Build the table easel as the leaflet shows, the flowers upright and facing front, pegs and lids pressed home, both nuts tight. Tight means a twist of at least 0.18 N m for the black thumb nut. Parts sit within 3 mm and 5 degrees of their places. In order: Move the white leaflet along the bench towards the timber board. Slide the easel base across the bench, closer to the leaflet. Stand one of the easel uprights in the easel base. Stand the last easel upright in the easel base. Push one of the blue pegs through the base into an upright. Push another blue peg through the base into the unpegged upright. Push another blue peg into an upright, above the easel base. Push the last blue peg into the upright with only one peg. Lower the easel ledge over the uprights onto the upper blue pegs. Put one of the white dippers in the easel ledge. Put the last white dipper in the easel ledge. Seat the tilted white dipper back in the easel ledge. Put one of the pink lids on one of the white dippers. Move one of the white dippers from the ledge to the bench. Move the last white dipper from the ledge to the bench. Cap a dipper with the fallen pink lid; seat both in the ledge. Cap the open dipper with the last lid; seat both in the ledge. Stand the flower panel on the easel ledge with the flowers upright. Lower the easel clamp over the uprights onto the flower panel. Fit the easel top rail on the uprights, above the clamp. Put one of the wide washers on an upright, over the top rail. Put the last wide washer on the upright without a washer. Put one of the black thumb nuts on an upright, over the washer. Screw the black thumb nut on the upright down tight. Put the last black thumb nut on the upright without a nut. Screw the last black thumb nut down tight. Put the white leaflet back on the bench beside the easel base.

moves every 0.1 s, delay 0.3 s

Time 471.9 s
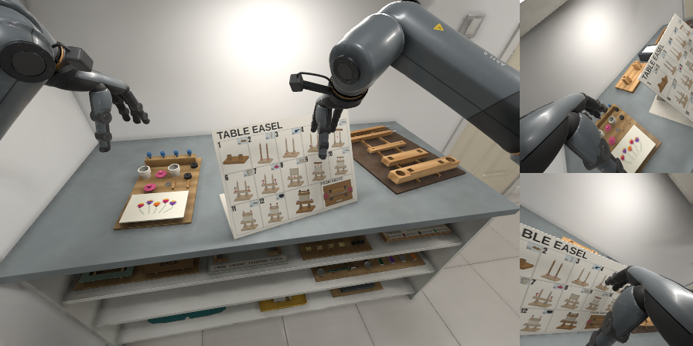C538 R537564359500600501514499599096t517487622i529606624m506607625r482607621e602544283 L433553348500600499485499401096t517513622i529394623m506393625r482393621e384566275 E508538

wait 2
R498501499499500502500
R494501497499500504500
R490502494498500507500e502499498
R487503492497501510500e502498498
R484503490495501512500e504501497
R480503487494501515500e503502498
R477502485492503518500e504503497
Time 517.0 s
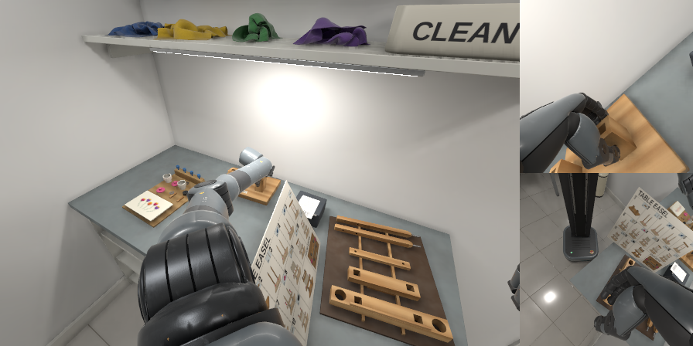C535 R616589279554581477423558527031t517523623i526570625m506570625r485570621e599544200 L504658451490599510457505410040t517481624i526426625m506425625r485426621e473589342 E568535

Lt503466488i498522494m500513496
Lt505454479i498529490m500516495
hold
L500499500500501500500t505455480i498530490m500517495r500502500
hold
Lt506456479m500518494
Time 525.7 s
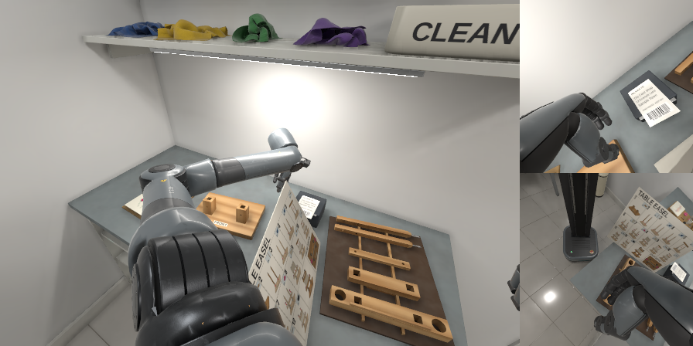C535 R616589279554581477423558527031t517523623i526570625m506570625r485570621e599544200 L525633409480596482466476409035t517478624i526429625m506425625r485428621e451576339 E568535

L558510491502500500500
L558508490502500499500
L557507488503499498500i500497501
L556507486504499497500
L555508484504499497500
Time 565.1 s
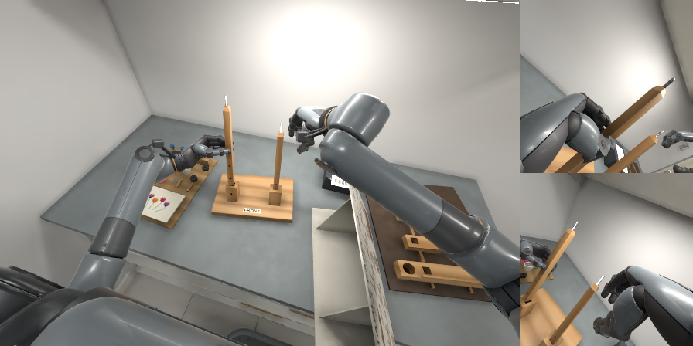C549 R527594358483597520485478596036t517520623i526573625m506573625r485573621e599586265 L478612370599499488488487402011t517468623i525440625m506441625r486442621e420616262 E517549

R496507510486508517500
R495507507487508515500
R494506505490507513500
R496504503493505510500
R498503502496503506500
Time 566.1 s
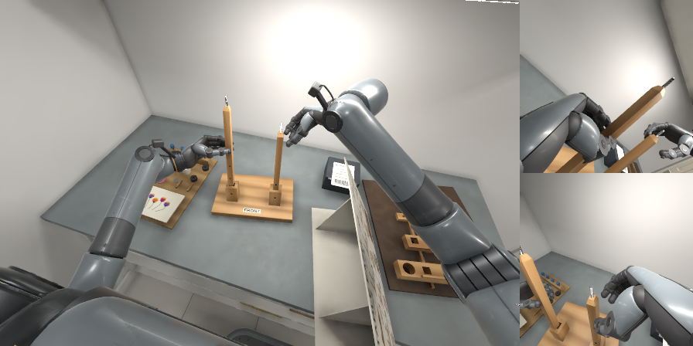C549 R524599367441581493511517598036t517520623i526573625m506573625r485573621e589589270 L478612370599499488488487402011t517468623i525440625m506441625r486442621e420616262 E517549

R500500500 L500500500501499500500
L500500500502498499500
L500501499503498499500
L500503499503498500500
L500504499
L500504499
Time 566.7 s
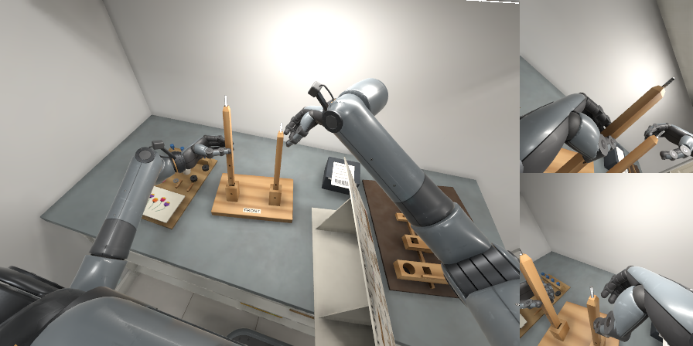C549 R524599367441581493511517598036t517520623i526573625m506573625r485573621e589589270 L478612370599499489489489401011t517468623i525440625m506441625r486442621e420617261 E517549

L500504499
L500505499
L500505499
L500505499
L500503499
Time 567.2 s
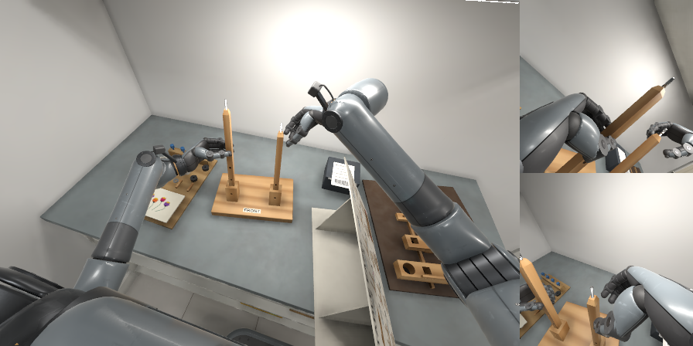C549 R524599367441581493511517598036t517520623i526573625m506573625r485573621e589589270 L478615369600499491491491401011t517468623i525440625m506441625r486442621e422618260 E517549

L500502499
hold
hold
hold
L500501500
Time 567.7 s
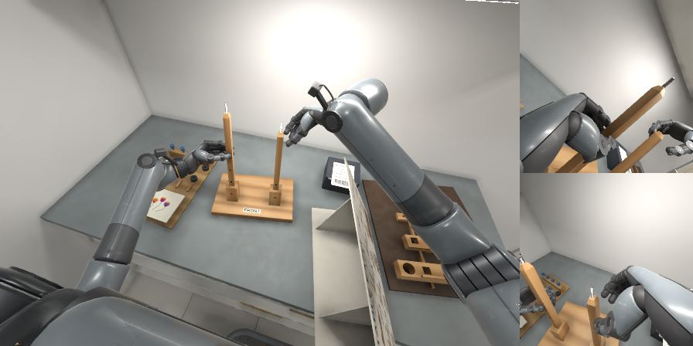C549 R524599367441581493511517598036t517520623i526573625m506573625r485573621e589589270 L478617369600499491491491401011t517468623i525440625m506441625r486442621e422618259 E517549

L500504499
L500508498
L500512497
L500514497
L500516497
L500515497
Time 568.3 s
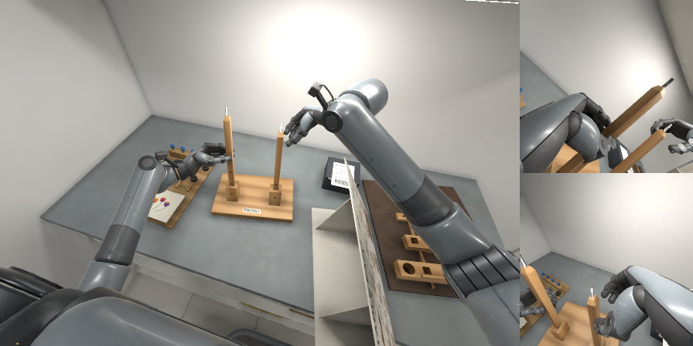C549 R524599367441581493511517598036t517520623i526573625m506573625r485573621e589589270 L478620368600499491491491401011t517468623i525440625m506441625r486442621e423618259 E517549

L500512497
L500509498
L500506499
L500504499
L500503499
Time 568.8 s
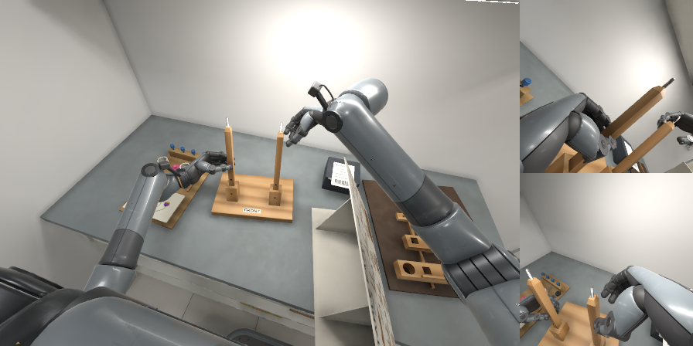C549 R524599367441581493511517598036t517520623i526573625m506573625r485573621e589589270 L478627367600499491491491401011t517468623i525440625m506441625r486442621e425619258 E517549

hold
Lt505457476i497529485r500508496
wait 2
Lt502476491i499515494m500507497r500504499
Lt501500500i500501500m500501500r500500501
Lt500501500i500499500m500499500r500499500
Lt500501500i500499500m500498500r500498500
Lt499501499i500498499m500498499r500498499
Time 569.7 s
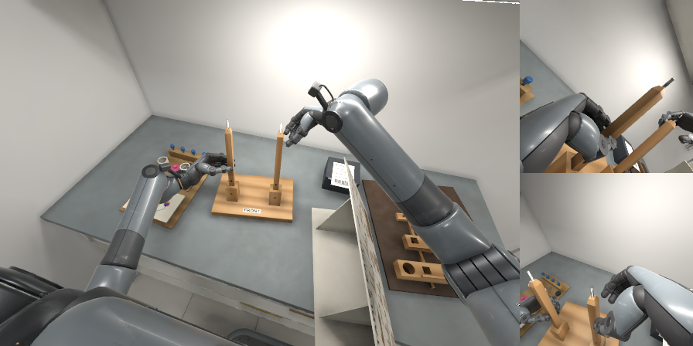C549 R524599367441581493511517598036t517520623i526573625m506573625r485573621e589590270 L478628367600499491491492401011t518468623i525440625m506441625r486442621e425620258 E517549

Lt499502500i500498500m500498500r500497500
Lt499507500i501492500m500492500r499491500
Li501492500m500492500r499490500
Lt499504500i500495500
hold
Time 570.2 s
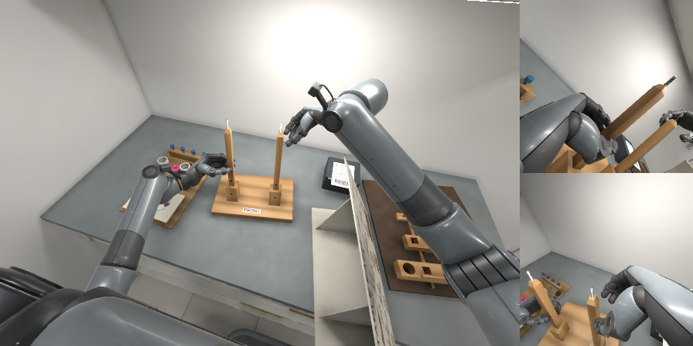C549 R524599367441581493511517598036t517520623i526573625m506573625r485573621e589589270 L478629367600499491491491401018t518472623i525437625m506438625r486439621e425620258 E517549

hold
Lt500499500
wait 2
L499500500
L497500500
L493500501
L489500501
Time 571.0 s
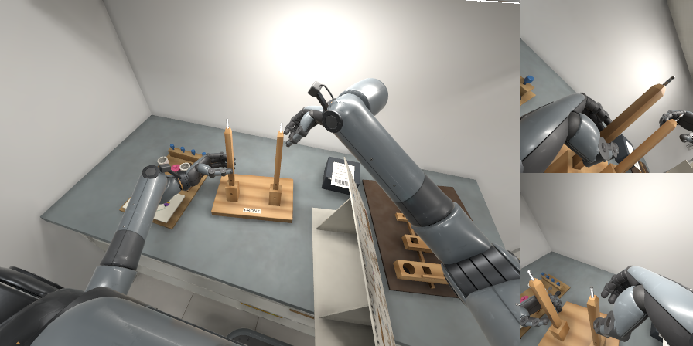C549 R524599367441581493511517598036t517520623i526573625m506573625r485573621e589589270 L478629367600499491491491401030t517476623i526430625m506430625r485430621e425620258 E517549

L484500501
L480500501
L479500502
L481500502
L487500501
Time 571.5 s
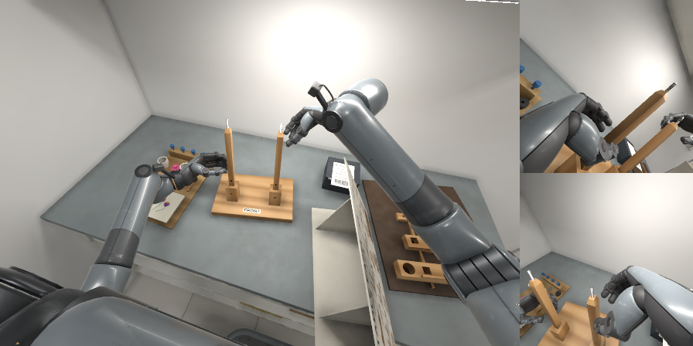C549 R524599367441581493511517598036t517520623i526573625m506573625r485573621e589589270 L472629367600499491491491401030t517476623i526430625m506430625r485430621e424619258 E517549

L492500500
L496500500
hold
hold
Lt500501500i500498500
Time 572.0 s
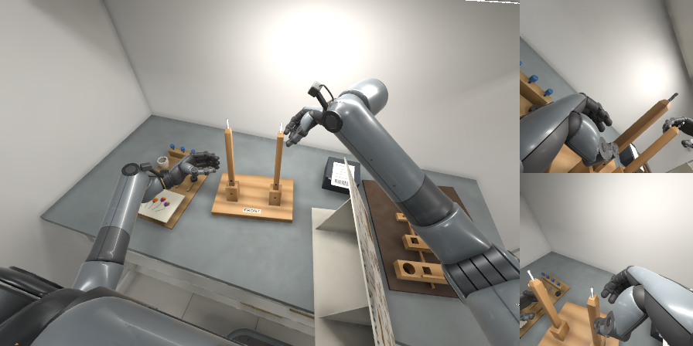C549 R524599367441581493511517598036t517520623i526573625m506573625r485573621e589589270 L464629368600499491491491401030t517476623i526430625m506430625r485429621e422618259 E517549

Lt500509502i501490502m500494501r500505498
Lt500522502i502478502m500482502r501518486
Lt500530499i503470499m500471501r502529467
Lt500527496m500470498r501523457
Li501486496r500511465
Lt500508498r500502479
hold
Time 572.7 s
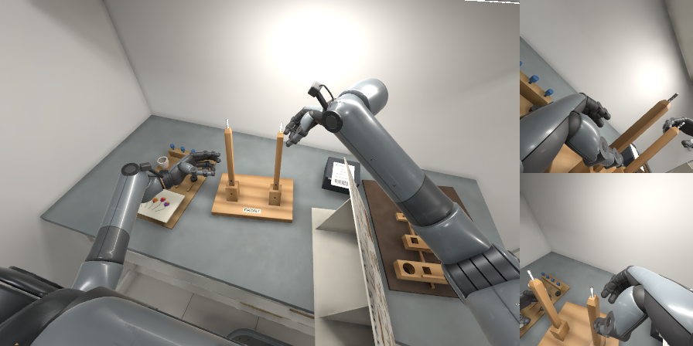C549 R524599367441581493511517598036t517520623i526573625m506573625r485573621e589589270 L464629368600499491491491401069t517496625i528408627m506413627r487449605e421618260 E517549

Lm500499500r500500496
hold
hold
hold
L500499501500500501500t500491502i500501500m500504500
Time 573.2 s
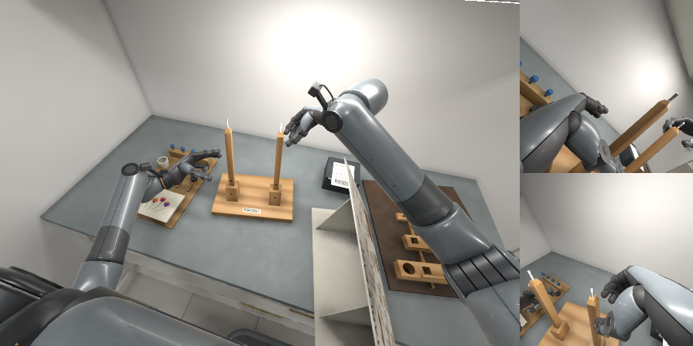C549 R524599367441581493511517598036t517520623i526573625m506573625r485573621e589589270 L464629368600499491491491401096t517513622i529397625m506393624r487460567e421618260 E517549

L499498502500500504500t500485502i499507500m500510500
L498497504500501508500t500483501i499510500m500512500
L497496505500501512500t500488500i499508499m500512500
L497495507500501515500t500490500i499508499m500512500
L496495508500501517500t500488500i499510500m500512500
L497494508501501517500t500485500i499511500m500512500
L497494508501501517500i499511500m500512500e481486509
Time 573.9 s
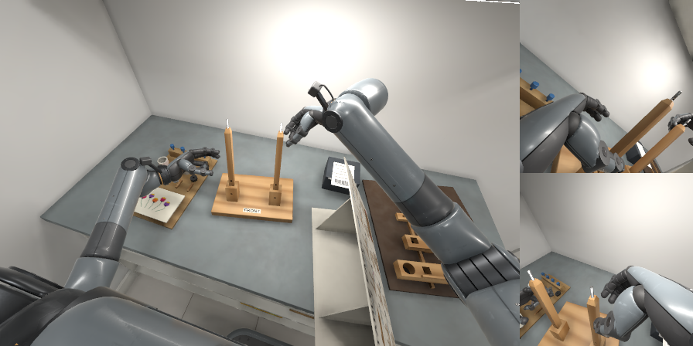C549 R524599367441581493511517598036t517520623i526573625m506573625r485573621e589589270 L464628370599510490491490401072t517495624i528408625m506405624r487460567e418616261 E517549

L496496509501501517500t500492500i499511500m500512500
L496496509501501518500t500499500i500505500m500506500
L497496509501501518500t500498500i499506500m500505500
L497497509501501517500t500497499i500503499m500502499r500500499
L496499510501502517500t501485496i499509498m500507498r500500497
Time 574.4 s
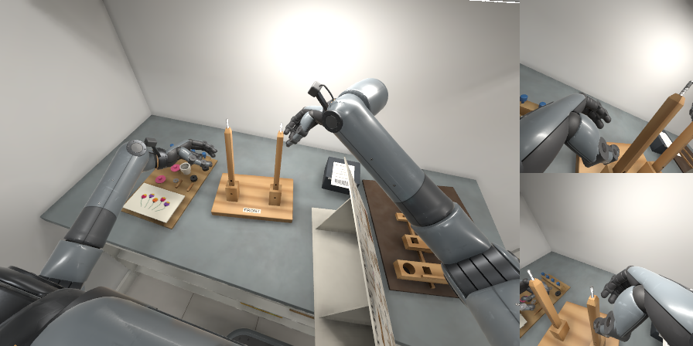C549 R524599367441581493511517598036t517520623i526573625m506573625r485573621e589589270 L461627374590541488492489401038t517479624i526424625m506424624r487460567e408609266 E517549

L496499511502502517500t500498500i500502500m500501500r500500499
L496500511502502517500t501490498i500506499m500505499r500500499
L496500511502502517500t499507502i500497501m500498501r500500502
L494501512503502517500
L493504513503502517500r500500501
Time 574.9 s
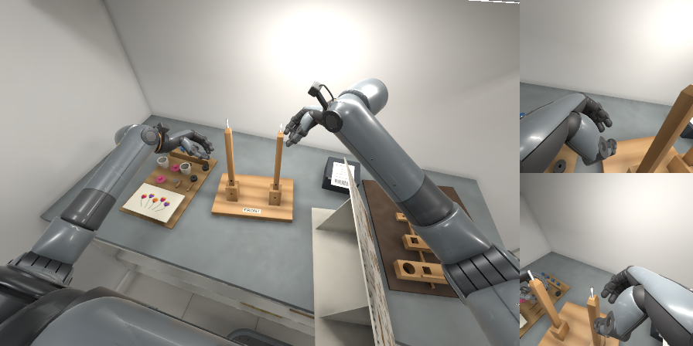C549 R524599367441581493511517598036t517520623i526573625m506573625r485573621e589589270 L459627380571569487493489401020t517469622i525433624m506432623r487460565e403602274 E517549

L493505514504502517500t500503500
L492506516504503517500
L490508517504503517500
L488509518504503517500
L486511520505503517500
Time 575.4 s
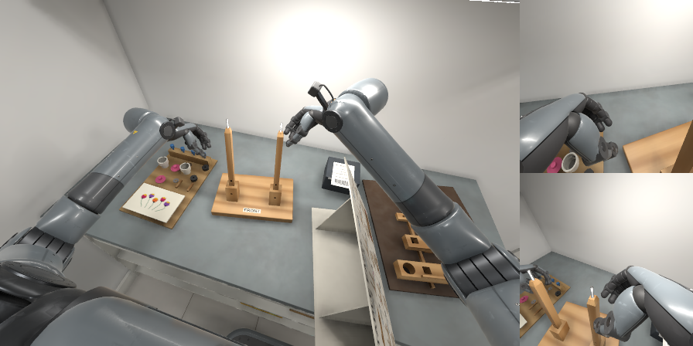C549 R524599367441581493512517598036t517520623i526573625m506573625r485573621e589589270 L455629387545589489492492401029t516476624i526430625m506430624r487460567e403596282 E517549

L486513521505503516500
L486513520505503514500
L488511517504503512500
L491508512503502509500
L495505507502501506500
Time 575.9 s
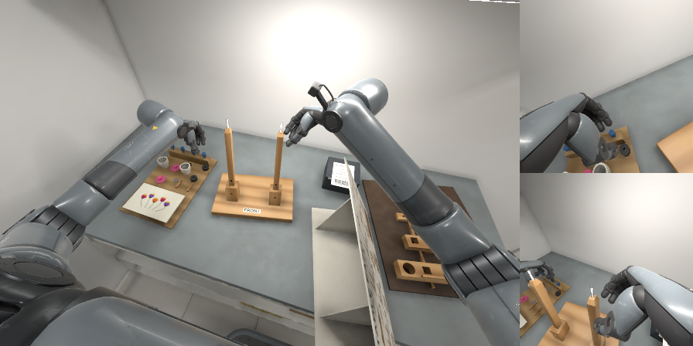C549 R524599367441581493512517598036t517520623i526573625m506573625r485573621e589589270 L447636398515599495488497401029t517476623i526430625m506430624r487460567e406592291 E517549

L497502503
hold
L500500500501500500500
hold
hold
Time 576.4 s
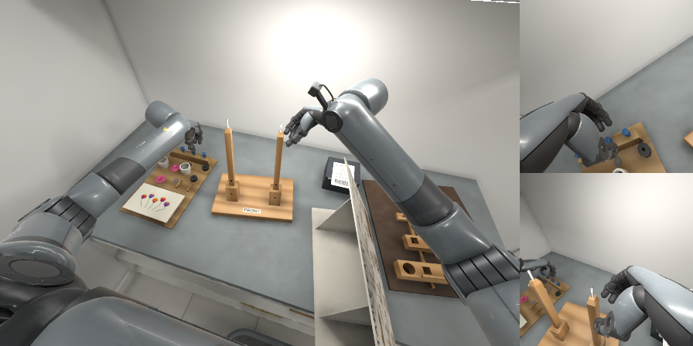C549 R524599367441581493511517598036t517520623i526573625m506573625r485573621e589589270 L442640404500600499485499401029t517476623i526430625m506430624r487460567e409591295 E517549

L502502500
L505505501
L508510503
L510514505500500499500
L510517505
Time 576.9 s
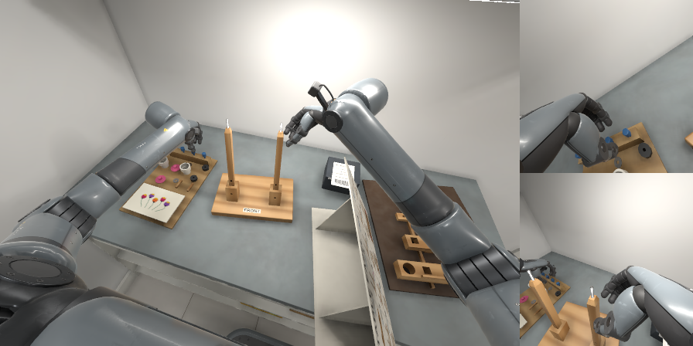C549 R524599367441581493511517598036t517520623i526573625m506573625r485573621e589589270 L442640404500600500485500401029t517476623i526430625m506430624r487460567e409592294 E517549

L509519503
L505517502
L502512501500500500500
L500508500
L500506499
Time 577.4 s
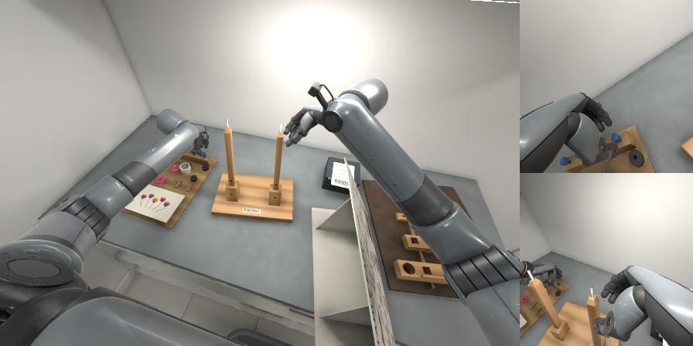C549 R524599367441581493512517598036t517520623i526573625m506573625r485573621e589589270 L447648406501600500485500401029t517476623i526430625m506430624r487460567e415595296 E517549

hold
hold
hold
L500500500
L500501499t500497500i500503500m500502500
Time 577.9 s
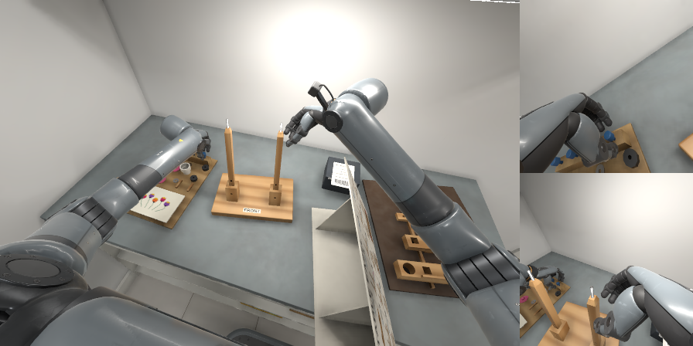C549 R524599367441581493511517598036t517520623i526573625m506573625r485573621e589589270 L447653406501600500485500401029t517476623i526430625m506430624r487460567e417596297 E517549

Lt500495500i500505500m500504500
Li500505500
Lt500496500i500505500m500504500
Lt500497500i500505500m500504500
Lt500497500i500505500m500504500
Lt500497500i499505500m500504500
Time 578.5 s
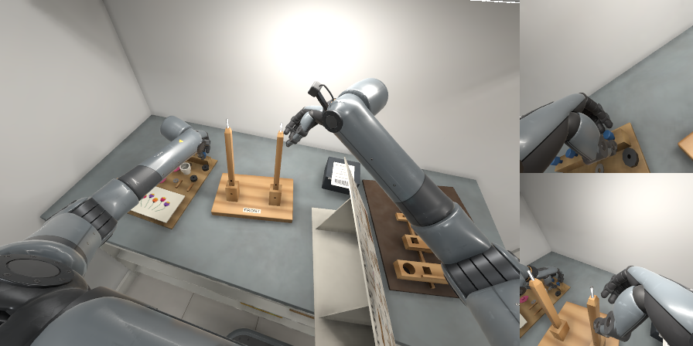C549 R524599367441581493511517598036t517520623i526573625m506573625r485573621e589589270 L447653406501600500485500401021t517472623i525435625m506434624r487460567e417596297 E517549

Lt500496500i499506500m500504500
Li499506500m500504500
Lt500496500i499506499m500504500
Lt500499500i500502499m500500499
Lt501489497i500506498m500503498r500500499
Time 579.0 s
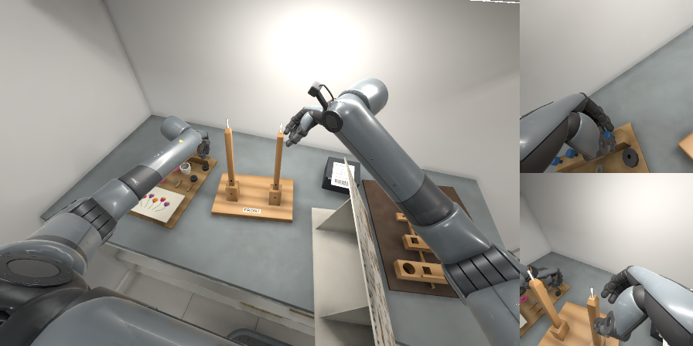C549 R524599367441581493511517598036t517520623i526573625m506573625r485573621e589589270 L447653406501600500485500401010t517467623i524442625m506440624r487460567e417596297 E517549

Lt503480492i499510496m500507496r500500497
Lt504474489i499513494m500511495
Lt503477490r500500497
Li499513495m500512495r500500497
Lt503478491r500500497
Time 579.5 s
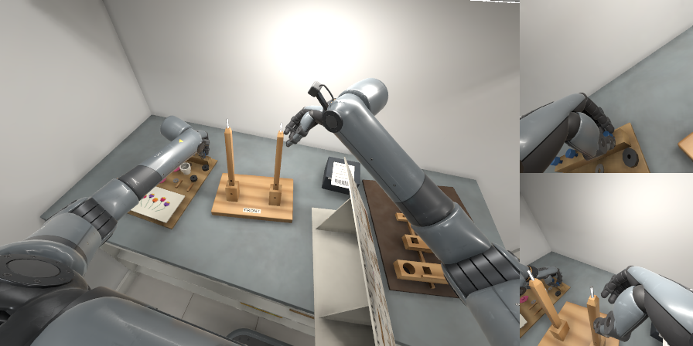C549 R524599367441581493511517598036t517520623i526573625m506573625r485573621e589589270 L447653406501600500485500401005t517464623i524445625m506441624r487460565e417596297 E517549

Lr500500497
Lt503481493i499512495m500511495r500500497
Lt501488496i499507497m500507497
Lt500496499i500502499m500502499r500500501
Lt500500499i500499500m500499500r500500502
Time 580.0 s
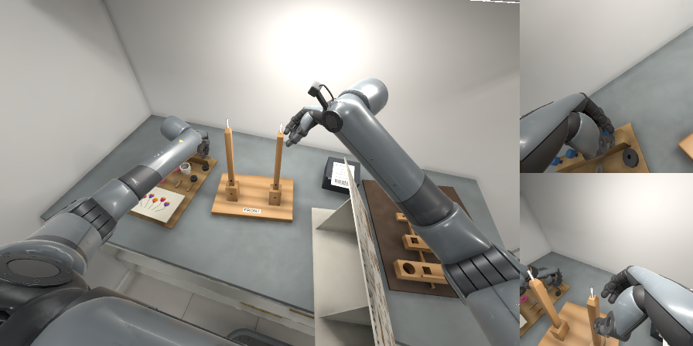C549 R524599367441581493511517598036t517520623i526573625m506573625r485573621e589589270 L447653406501600500485500401004t517464623i524445625m506441624r487460560e417596297 E517549

Lt500501500i500499500m500499500
Lt500501500i500498500m500498500
Lt500501500i500498500m500498500
Lt500505500i501492500m500494500r500500501
Lt500506500i501489500m500494500r500500503
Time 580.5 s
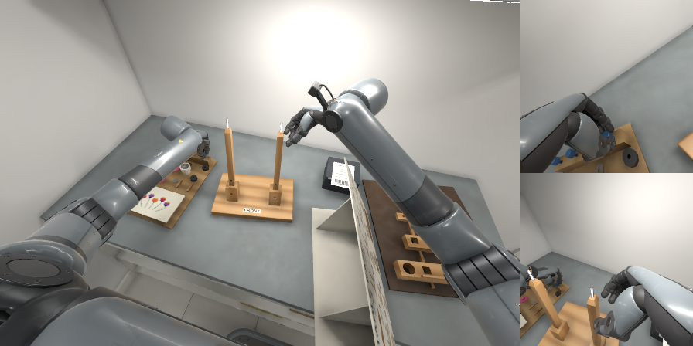C549 R524599367441581493511517598036t517520623i526573625m506573625r485573621e589589270 L447653406501600500485500401009t516467623i524444625m506439624r487460561e417596297 E517549

Li501492500m500496500r500500504
Li500497500m500500501r500500504
Lm500501500r500500503
hold
hold
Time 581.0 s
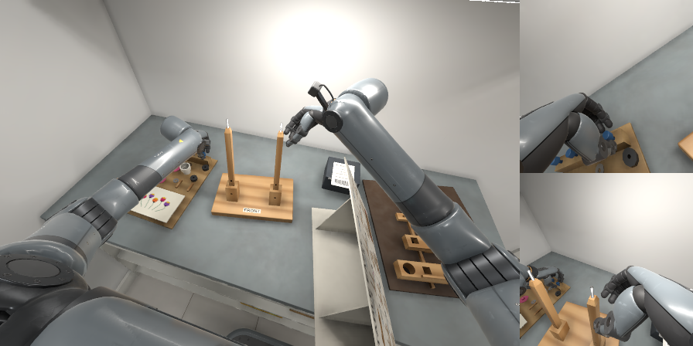C549 R524599367441581493511517598036t517520623i526573625m506573625r485573621e589589270 L447653406501600500485500401023t516472623i525433625m506433624r487460564e417596297 E517549

L499500500
Lt501499501i500503500m500502500
Lt501497501i500505500m500505500
L500500500t500496500i500505500
Lt500495500i500505500m500505500
Lt500495500i500505500m500505500
Lt500496500i499505500m500505500
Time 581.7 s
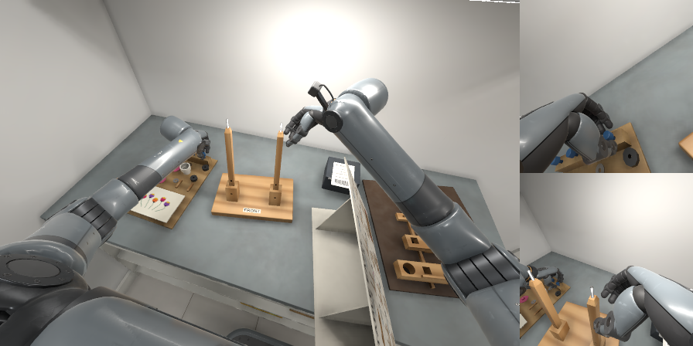C549 R524599367441581493511517598036t517520623i526573625m506573625r485573621e589589270 L447653406501600500485500401019t517472624i525436625m506436624r487460566e416596297 E517549

Li499506500m500505500
Lt500495498i500503499m500502499
Lt502484495i499507497m500506497r500500498
Lt503475490i499510495m500509494r500500497
Lt503474490i499512495m500511494
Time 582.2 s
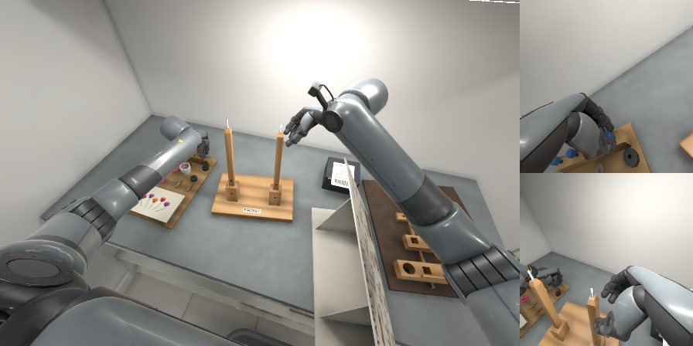C549 R524599367441581493511517598036t517520623i526573625m506573625r485573621e589589270 L447653406501600500485500401009t517468624i524442625m506442625r487460566e417596297 E517549

Li499513495m500512494r500500497
Lr500500497
hold
Lr500500497
hold
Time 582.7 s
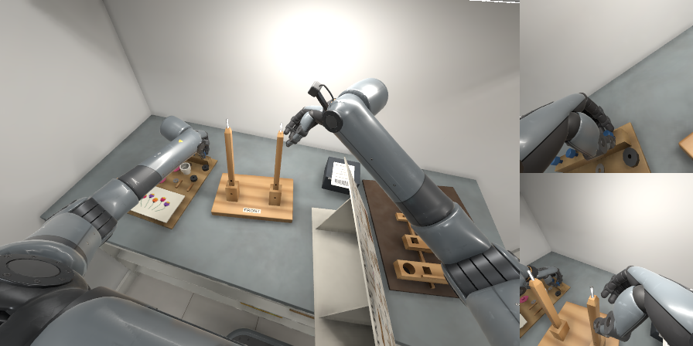C549 R524599367441581493511517598036t517520623i526573625m506573625r485573621e589589270 L447653406501600500485500401005t517464623i524443625m506442624r487460563e417596297 E517549

R498501500 L500498500
R495504501 L500495500r500499498
R492507501 L500488500
R490509501 L500483499500501500500
R490511500 L499477493501502502500r500499499
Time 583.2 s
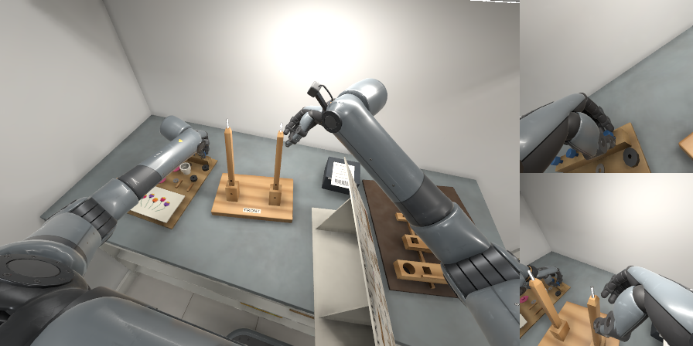C549 R523599367441581493511517598036t517520623i526573625m506573625r485573621e588590270 L447653406501600500485500401005t517464623i524443625m506442624r487460559e416596297 E517549

R490511499500500499500 L499474485503504505500
R493508498 L499475474506507509500
R496505498500500500500t500503500i500497500m500496500r500497500 L499478464509510512500
R498502499t500505500i499495500m500494500r500495500 L501483458510512515500
Ri499495500m500494500r500495500 L504487455511513516500e470492465
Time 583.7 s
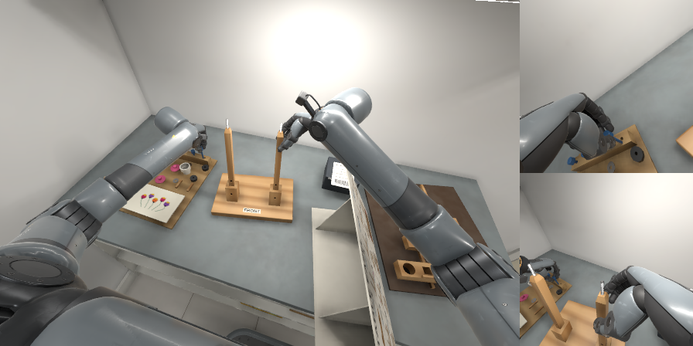C549 R518604367442581492511518598036t517520623i526573625m506573625r485573621e585591270 L447642401495600504480503402005t517465623i524443625m506442624r487458557e411594294 E517549

R500500500t500504500i499494500m500494500r500495500 L508492454511514516500
Rt500504500i499494500m500494500r500495500 L512497454510515516500
Ri499494500m500494500r500495500 L516502456509516516500
R500500500t500504500i499494499m500494499r500494500 L520506457509517516500
Rt500504500i499494499m500496499r500494500 L524510458509517516500
